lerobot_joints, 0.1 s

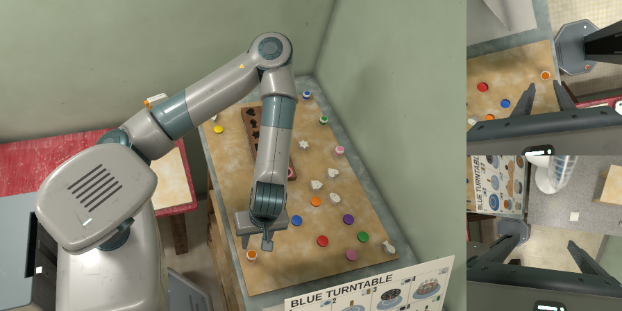R joints 14 134 11 97 138 -106 13, 344 -497 1340, 0 0 -100, 0 -100 0, 128. L joints 114 18 -109 135 -81 67 18, 377 42 953, 1 1 -100, -100 7 0, 48. Torso joints 667. Base. Camera 167 -302 1888, 19 56 -81, 97 -24 6
{"right_j1.pos": 14.1, "right_j2.pos": 133.7, "right_j3.pos": 10.8, "right_j4.pos": 97.3, "right_j5.pos": 137.9, "right_j6.pos": -106.4, "right_j7.pos": 13.2, "right_grip.pos": 100, "left_j1.pos": 113.7, "left_j2.pos": 18.0, "left_j3.pos": -108.8, "left_j4.pos": 135.0, "left_j5.pos": -81.0, "left_j6.pos": 67.5, "left_j7.pos": 17.6, "left_grip.pos": 37, "t1.pos": 667.4, "forward.pos": 0.0, "left.pos": 0.0, "turn_left.pos": 0.0}

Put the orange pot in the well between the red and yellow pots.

{"right_j1.pos": 14.0, "right_j2.pos": 133.9, "right_j3.pos": 10.9, "right_j4.pos": 97.1, "right_j5.pos": 138.0, "right_j6.pos": -106.5, "right_j7.pos": 13.2, "right_grip.pos": 100, "left_j1.pos": 112.4, "left_j2.pos": 15.5, "left_j3.pos": -109.2, "left_j4.pos": 134.5, "left_j5.pos": -82.9, "left_j6.pos": 66.4, "left_j7.pos": 20.0, "left_grip.pos": 37, "t1.pos": 666.2, "forward.pos": 0.1, "left.pos": 0.0, "turn_left.pos": 0.0}
